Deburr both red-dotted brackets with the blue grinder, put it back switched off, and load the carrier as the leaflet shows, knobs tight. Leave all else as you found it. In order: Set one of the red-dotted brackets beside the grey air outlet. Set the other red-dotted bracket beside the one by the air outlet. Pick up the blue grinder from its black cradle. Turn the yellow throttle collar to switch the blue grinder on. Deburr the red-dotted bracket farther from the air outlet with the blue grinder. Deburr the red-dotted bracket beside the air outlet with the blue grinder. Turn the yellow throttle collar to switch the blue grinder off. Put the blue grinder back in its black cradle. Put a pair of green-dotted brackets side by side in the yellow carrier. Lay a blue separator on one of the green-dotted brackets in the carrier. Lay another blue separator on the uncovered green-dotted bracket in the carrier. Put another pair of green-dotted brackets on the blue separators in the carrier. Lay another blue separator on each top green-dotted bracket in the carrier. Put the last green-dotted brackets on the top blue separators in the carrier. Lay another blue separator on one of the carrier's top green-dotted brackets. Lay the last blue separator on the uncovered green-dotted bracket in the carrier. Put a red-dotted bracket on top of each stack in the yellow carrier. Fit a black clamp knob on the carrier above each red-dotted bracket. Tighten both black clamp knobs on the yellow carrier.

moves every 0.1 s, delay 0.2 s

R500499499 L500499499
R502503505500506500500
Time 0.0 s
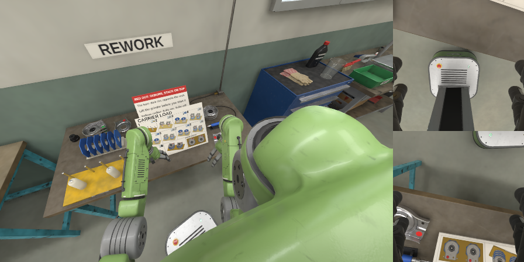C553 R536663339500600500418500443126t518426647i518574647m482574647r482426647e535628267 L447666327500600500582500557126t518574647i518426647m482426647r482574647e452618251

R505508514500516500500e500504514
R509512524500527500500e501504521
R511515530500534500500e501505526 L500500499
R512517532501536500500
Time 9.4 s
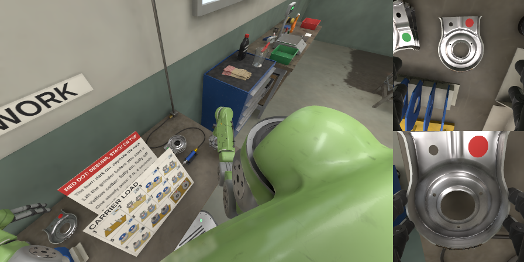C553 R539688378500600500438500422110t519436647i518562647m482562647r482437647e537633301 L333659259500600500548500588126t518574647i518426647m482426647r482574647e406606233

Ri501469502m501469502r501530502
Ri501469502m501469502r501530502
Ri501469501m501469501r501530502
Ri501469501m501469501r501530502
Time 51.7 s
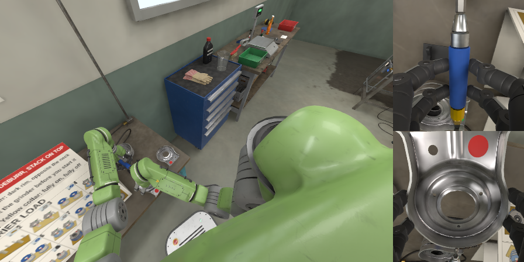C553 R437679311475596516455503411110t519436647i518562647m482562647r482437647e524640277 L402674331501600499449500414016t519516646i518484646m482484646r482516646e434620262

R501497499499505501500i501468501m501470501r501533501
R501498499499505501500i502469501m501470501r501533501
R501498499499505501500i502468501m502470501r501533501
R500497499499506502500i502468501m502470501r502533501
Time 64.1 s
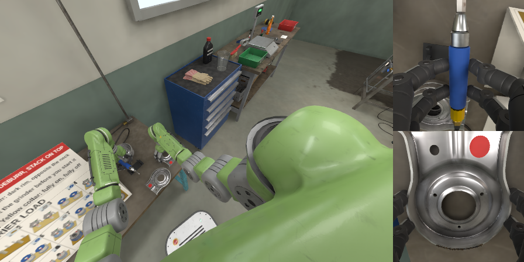C553 R449703363500600500439500421110t519437647i518563647m482563647r482438647e503628307 L402674331500600500450500414016t519516646i518484646m482484646r482516646e434620262

hold
hold
hold
R500486493501498500500
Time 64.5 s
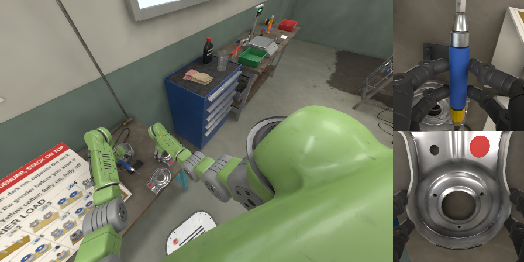C553 R449703363500600500439500421110t519437647i518563647m482563647r482438647e503628307 L402674331500600500450500414016t519516646i518484646m482484646r482516646e434620262

R499473484502495502500
R496471467503488505500
R495477451504481506500
R494484440506477507500
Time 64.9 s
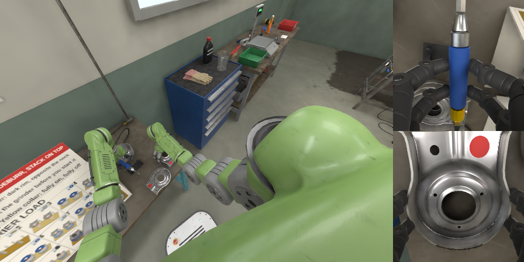C553 R449698360499600501442500419110t519437647i518563647m482563647r482438647e505630303 L402674331500600499450500414016t519516646i518484646m482484646r482516646e434620261

R493486437507476507500
R493488435508476507500
R492488436509476506500
R491489439509476506500
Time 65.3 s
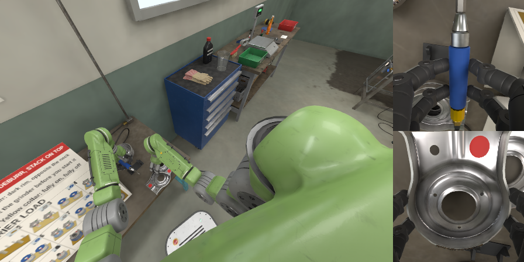C553 R446691335487599509473505404110t519437647i518563647m482563647r482438647e519639284 L402674331500600500450500414016t519516646i518484646m482484646r482516646e434620262

R490487447508479505500
R486486468505485504500
R484486487503492502500
R488490498
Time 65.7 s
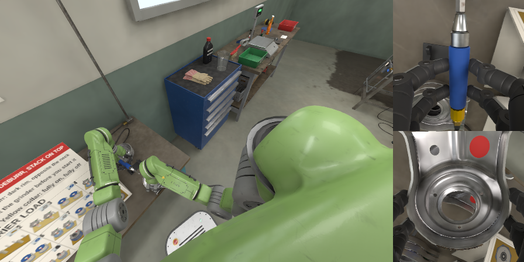C553 R441686312476596516503517401110t519438647i518563647m482563647r482438647e528640276 L401674332500600499450500414016t519516646i518484646m482484646r482516646e434620262

hold
R500498500
hold
hold
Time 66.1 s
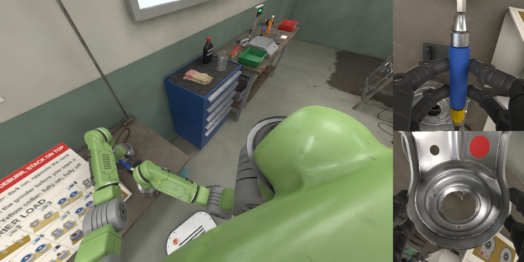C553 R437683310474595516507518402110t519438647i518563647m482563647r482438647e526640276 L402674331500600499450500414016t519516646i518484646m482484646r482516646e434620262

hold
hold
hold
hold
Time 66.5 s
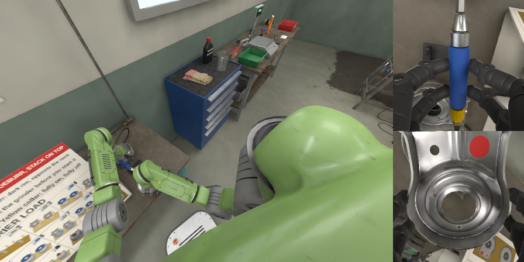C553 R437683311474595516507518402110t519438647i518563647m482563647r482438647e525640276 L401674332500600500450500414016t519516646i518484646m482484646r482516646e434620262

hold
hold
Rt499518502m501469502r501533501
hold
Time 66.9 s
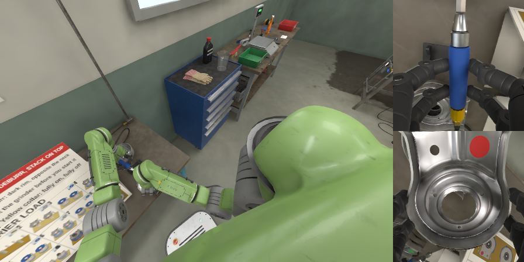C553 R437683311474595516507518402110t519438647i518563647m482563647r482438647e525640276 L402674331500600499450500414016t519516646i518484646m482484646r482516646e434620262

hold
hold
hold
hold
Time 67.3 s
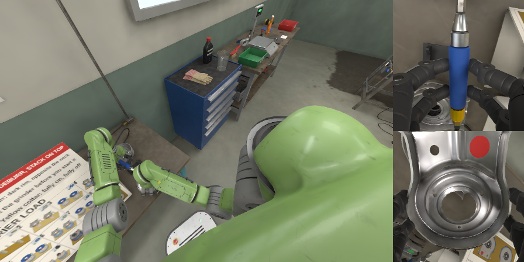C553 R437683311474595516507518402110t519437647i518563647m482563647r482438647e525640276 L401674331500600500450500414016t519516646i518484646m482484646r482516646e434620262

hold
hold
hold
hold
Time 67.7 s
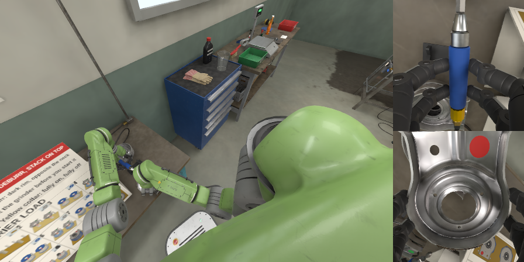C553 R437683311474595516507518402110t519437647i518563647m482563647r482438647e525640276 L401674331500600500450500414016t519516646i518484646m482484646r482516646e434620262

hold
hold
hold
hold
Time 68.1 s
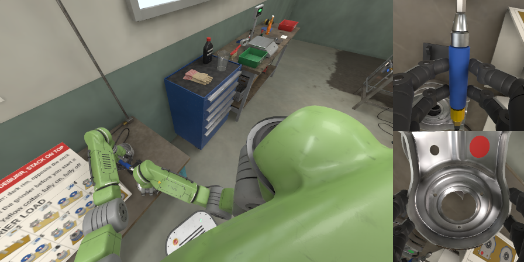C553 R437683311474595516507518402110t519437647i518563647m482563647r482438647e525640276 L401674331500600500450500414016t519516646i518484646m482484646r482516646e434620262

hold
R501495499
R502492499499501500500
R501490500
